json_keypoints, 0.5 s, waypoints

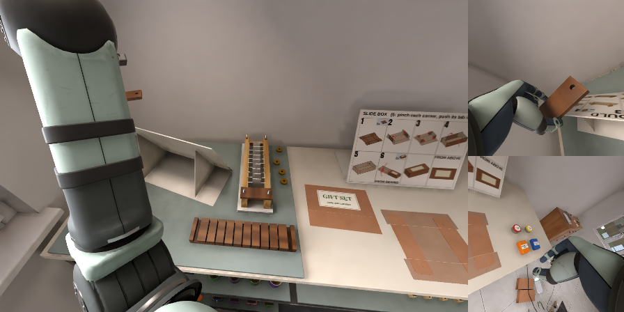R 691 -427 209, 8 -4 -100, 89 -44 9, 6, tips 13 26 105, 13 52 106, 5 37 62, -8 34 55. L 289 676 393, 3 -1 -100, -47 -88 0, 25, tips 13 -14 105, 12 -66 105, 6 -38 53, -8 -36 47. Base. Head 42 45. Camera 121 43 684, 52 48 -71, 67 -74 -1
{"right": {"points": [680.7, -421.9, 328.1, 679.1, -420.8, 207.4, 702.4, -432.4, 209.8], "thumb": [12.6, 25.8, 104.8], "index": [12.8, 52.4, 105.5], "middle": [5.1, 36.6, 62.4], "ring": [-8.4, 33.8, 55.2]}, "left": {"points": [285.3, 677.8, 513.4, 278.7, 656.1, 393.4, 299.7, 695.9, 393.5], "thumb": [12.5, -14.0, 104.6], "index": [11.9, -65.8, 105.0], "middle": [5.5, -37.5, 53.1], "ring": [-8.4, -36.0, 46.6]}, "base": [0.0, 0.0, 0.000], "head": [0.740, 0.784]}

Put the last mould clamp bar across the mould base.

{"right": {"points": [680.6, -413.8, 330.9, 678.8, -414.0, 210.2, 702.4, -425.8, 212.8], "thumb": [13.3, 25.9, 104.2], "index": [13.0, 53.0, 104.8], "middle": [4.7, 36.9, 61.7], "ring": [-8.4, 33.8, 54.6]}, "left": {"points": [284.6, 686.4, 508.7, 282.1, 670.3, 388.9, 296.0, 696.6, 388.8], "thumb": [12.9, -25.0, 103.2], "index": [13.2, -54.6, 103.5], "middle": [5.5, -37.6, 53.1], "ring": [-8.3, -35.1, 47.4]}, "base": [35.8, -43.4, -0.148]}
